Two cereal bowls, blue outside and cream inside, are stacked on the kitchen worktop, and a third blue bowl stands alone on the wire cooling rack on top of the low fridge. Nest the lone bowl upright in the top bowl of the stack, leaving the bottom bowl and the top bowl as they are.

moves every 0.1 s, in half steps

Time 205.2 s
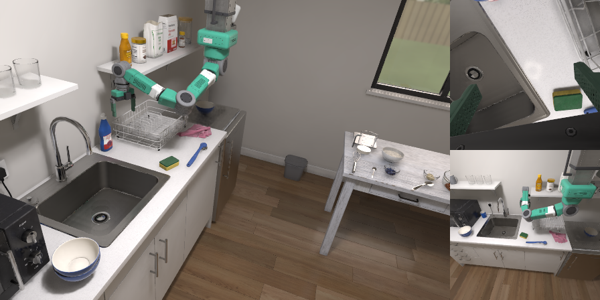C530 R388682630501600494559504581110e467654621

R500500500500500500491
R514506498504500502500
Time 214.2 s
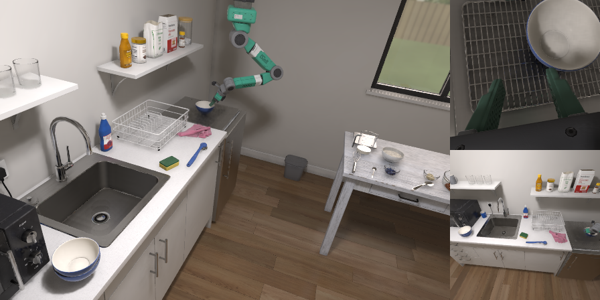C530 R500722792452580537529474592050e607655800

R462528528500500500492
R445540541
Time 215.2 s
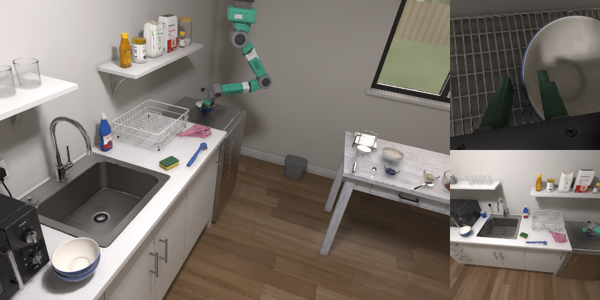C530 R481741807453580538529474592030e590671801

hold
R500500500
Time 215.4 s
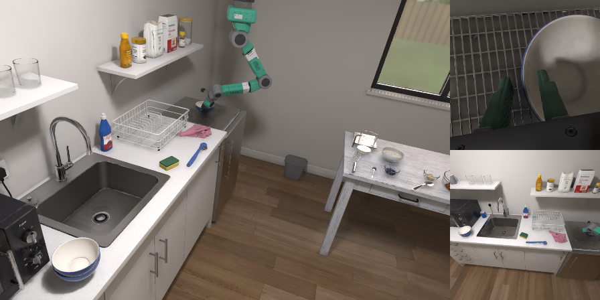C530 R481742807453580537529474592030e590672801

R500500500500500500470
hold
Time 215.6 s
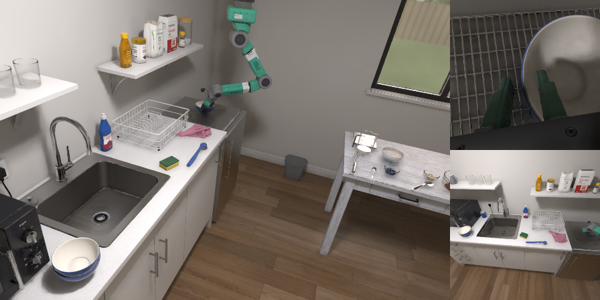C530 R481742807453580537529474592018e590672801

R500500500
hold
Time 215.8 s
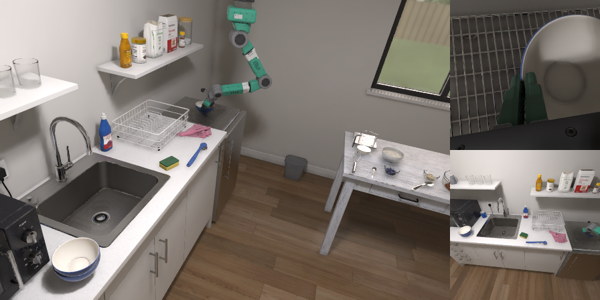C530 R481742807453580537529474592004e590672801

hold
hold
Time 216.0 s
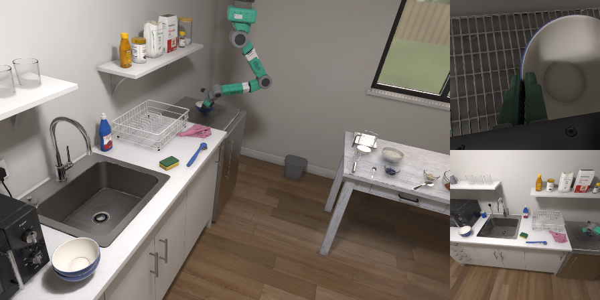C530 R481742807453580538529474592004e590672801

R500476496
R504454488498498500500
